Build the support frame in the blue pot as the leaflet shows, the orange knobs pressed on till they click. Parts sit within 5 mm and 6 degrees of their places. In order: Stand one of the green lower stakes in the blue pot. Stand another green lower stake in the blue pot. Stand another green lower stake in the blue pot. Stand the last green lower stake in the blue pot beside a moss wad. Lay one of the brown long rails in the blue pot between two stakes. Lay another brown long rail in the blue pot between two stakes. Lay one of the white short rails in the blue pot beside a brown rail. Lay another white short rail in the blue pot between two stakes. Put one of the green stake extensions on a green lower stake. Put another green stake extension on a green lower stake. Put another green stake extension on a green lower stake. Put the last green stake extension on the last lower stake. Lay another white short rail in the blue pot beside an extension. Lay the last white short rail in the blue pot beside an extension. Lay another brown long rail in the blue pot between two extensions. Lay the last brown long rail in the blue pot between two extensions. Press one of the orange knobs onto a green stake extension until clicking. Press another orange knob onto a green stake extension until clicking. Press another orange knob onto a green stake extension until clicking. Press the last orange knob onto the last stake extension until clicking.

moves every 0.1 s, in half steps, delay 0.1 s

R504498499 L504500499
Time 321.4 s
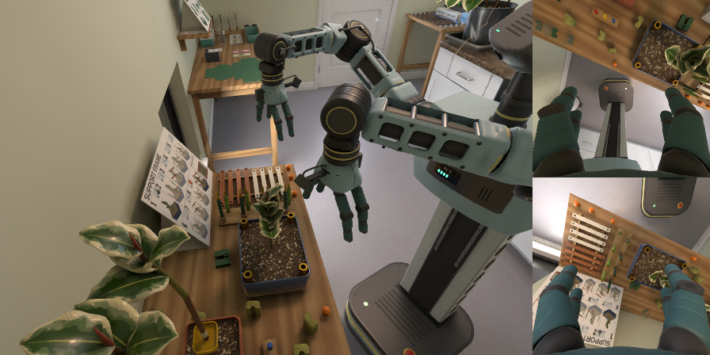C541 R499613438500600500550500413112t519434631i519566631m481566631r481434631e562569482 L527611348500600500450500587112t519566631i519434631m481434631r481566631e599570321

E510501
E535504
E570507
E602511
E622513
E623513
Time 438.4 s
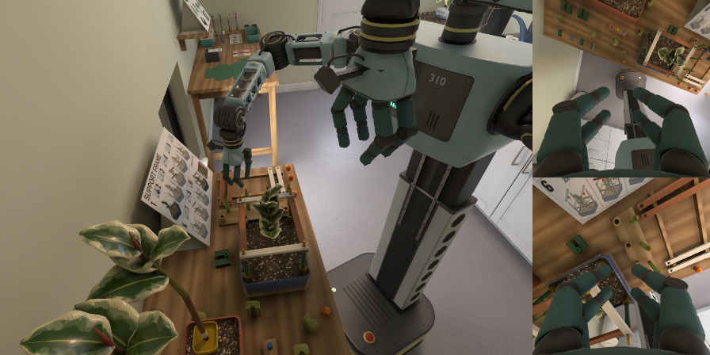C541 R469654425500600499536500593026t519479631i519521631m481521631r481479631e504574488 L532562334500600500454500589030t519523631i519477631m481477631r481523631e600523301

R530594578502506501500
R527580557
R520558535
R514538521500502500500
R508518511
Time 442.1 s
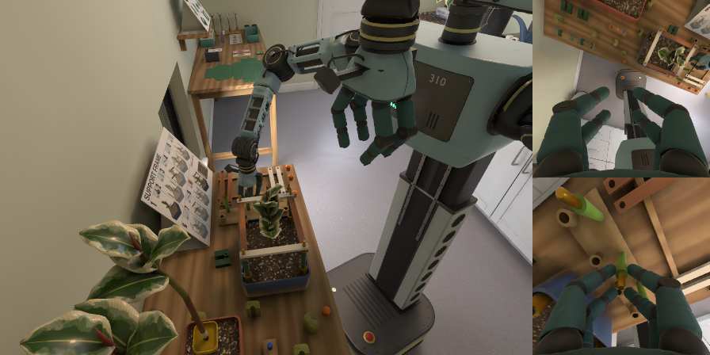C541 R475688439500600500539500592012t519487632i519515632m481511631r481488631e507585489 L532562334500600500454500589030t519523631i519477631m481477631r481523631e600523301

R503496499t500517492i500473486m500480489r500521489
R503478499t500517492
R503456499
R503436499500502500500r500516491
R503424495500504500500i500473486
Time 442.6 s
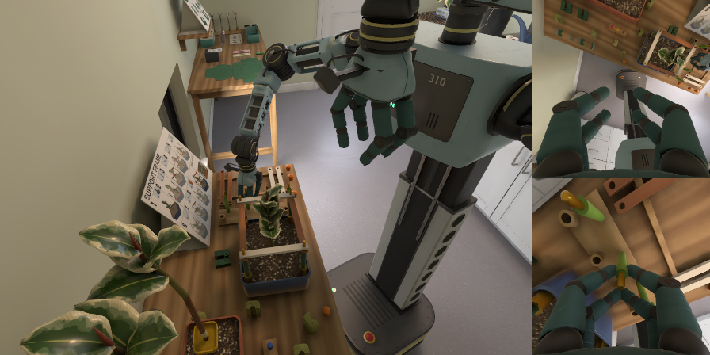C541 R475686439500600500539500592009t519488630i519513631m481505628r481494628e507584490 L532562334500600500454500589030t519523631i519477631m481477631r481523631e600523301

R501414480500510500500
R502406461500514500500
R504392439500520500500
R506382427500524500500e481466479
R510372420500526500500
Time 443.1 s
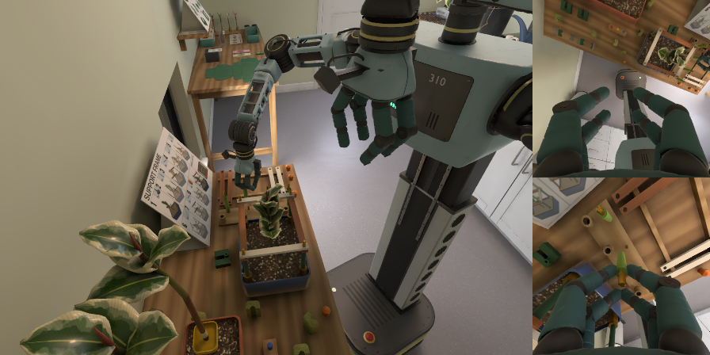C541 R475669434500600500545500589009t519488630i519513631m481505628r481494628e508579493 L532562334500600500454500589030t519523631i519477631m481477631r481523631e600523301

R514370420500528500500
R516372416500528500500
R514378415501526498500
R509396421499522497500
R505418433499518497500
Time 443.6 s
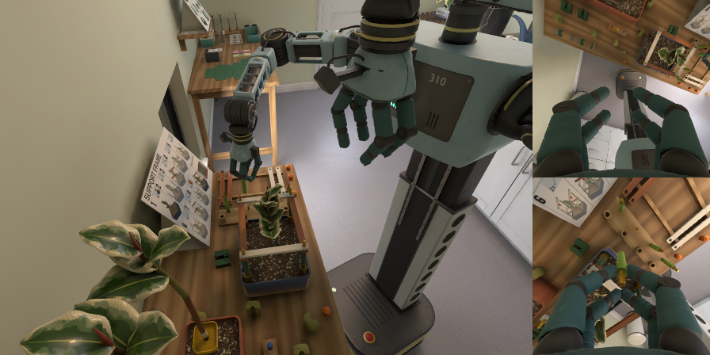C541 R477644418499600500561500579009t519488630i519513631m481505628r481494628e504572487 L532562334500600500454500589030t519523631i519477631m481477631r481523631e600523301

R504444453498512499500
R503464468500508500500
R504480484
hold
hold
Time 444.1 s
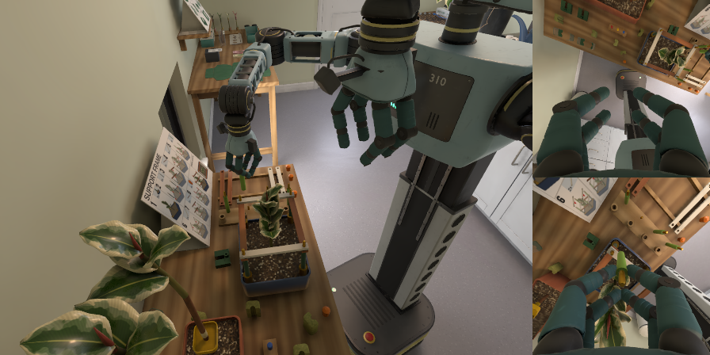C541 R477632408500600500568500573009t519488630i519513631m481505628r481494628e500569480 L532562334500600500454500589030t519523631i519477631m481477631r481523631e600523301

hold
hold
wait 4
R494506486502500501500
R485514472
R484518469504500500500
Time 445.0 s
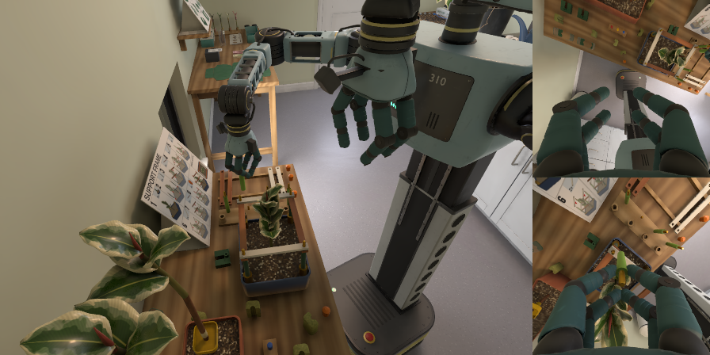C541 R477632407500600501568500573009t519488630i519513631m481505628r481494628e500569480 L532562334500600500454500589030t519523631i519477631m481477631r481523631e600523301

R489518478
R495512488
R499508497
R502502501499500502500
hold
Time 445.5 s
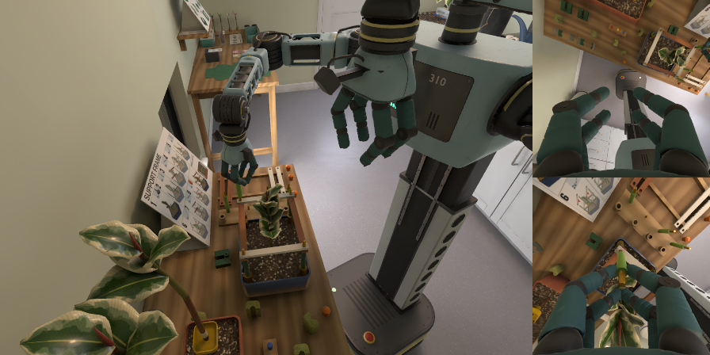C541 R474635403500600502568498573009t519488630i519513631m481505628r481494628e498570474 L532562334500600500454500589030t519523631i519477631m481477631r481523631e600523301

hold
hold
hold
R503502499
R503504499
R503508499
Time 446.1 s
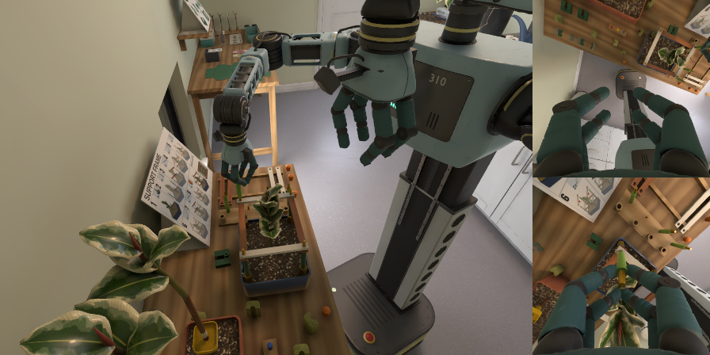C541 R474635403500600502568499573009t519488630i519513631m481505628r481494628e498570474 L532562334500600500454500589030t519523631i519477631m481477631r481523631e600523301

R502510501
R502510501
R502512501
R503512499
R504512500
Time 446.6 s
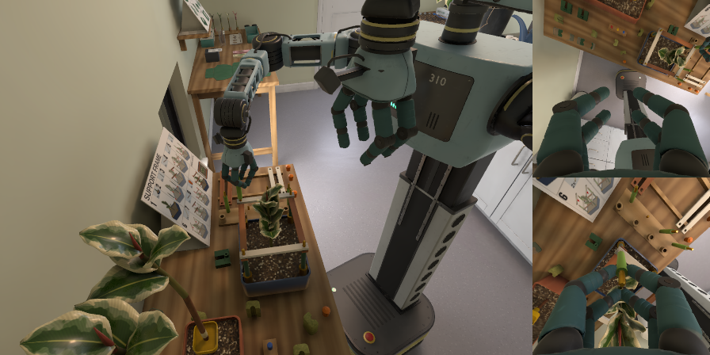C541 R474638403500600502568499573009t519488630i519513631m481505628r481494628e498571474 L532562334500600500454500589030t519523631i519477631m481477631r481523631e600523301

R504510502
R502510501
R502512501
R502512501
R502512501
